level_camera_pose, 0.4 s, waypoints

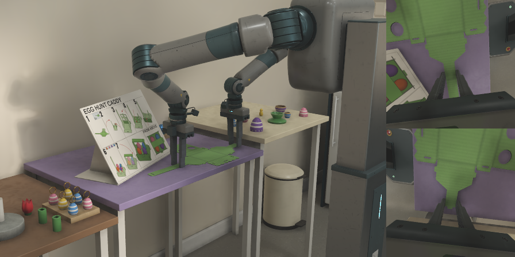R 190 642 2150, 4 100 5, -73 0 69, 33. L -57 649 1889, 0 100 0, 73 0 -69, 33. Base. Camera 661, 0 26 97, 100 0 0
R547660787504600505427500569033 L486662722500600500573500431033 B500500500

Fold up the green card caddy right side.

R545650784528591531427499569027 L486662722500600500573500432027
